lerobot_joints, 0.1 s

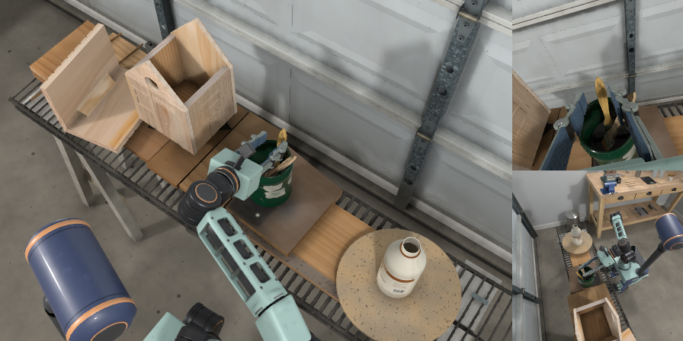R joints -102 -47 -35 122 95 -74 71, 469 105 233, 90 7 -44, 8 -100 1, 42. Torso joints 15. Camera -128 -347 1358, 40 33 -86, 60 -80 -3
{"j1.pos": -101.8, "j2.pos": -47.0, "j3.pos": -35.2, "j4.pos": 122.0, "j5.pos": 94.9, "j6.pos": -74.2, "j7.pos": 71.5, "grip.pos": 30, "t1.pos": 15.2}

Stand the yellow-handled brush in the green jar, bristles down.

{"j1.pos": -102.1, "j2.pos": -46.6, "j3.pos": -30.3, "j4.pos": 117.9, "j5.pos": 99.4, "j6.pos": -79.6, "j7.pos": 67.7, "grip.pos": 30, "t1.pos": 15.7}
